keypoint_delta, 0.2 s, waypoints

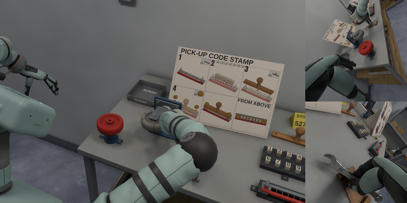R 181 811 723, 0 100 0, 96 0 -28, 0, tips 13 33 103, 17 43 104, 3 46 104. L -372 626 864, 0 100 -1, -96 0 -27, 81, tips 13 10 103, 18 -89 104, 3 -90 105. Base. Camera 1682, 2 60 80, 100 -3 0

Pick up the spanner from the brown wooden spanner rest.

R500493500t501511496i499491496m501495498 L499500500501500499501500500t500500500i500500500 B500500500
